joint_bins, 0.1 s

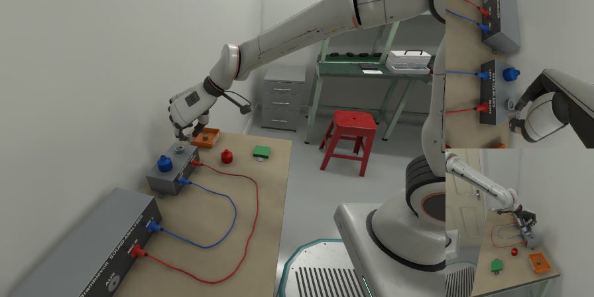R joints 31 11 104 33 35 -112, 651 -277 137, 24 -42 -87, 85 52 -2, 8, tips 21 45 176, 23 85 178, 10 64 89, -14 60 80, -31 59 72. Torso joints 391. Base. Camera 473 321 521, 9 -80 -59, -100 -6 -6

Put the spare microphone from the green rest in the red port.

126 134 122 129 131 125 0 128 128 128 128 128 128 128 128 128 128 128 128 128 128 128 128 128 128 128
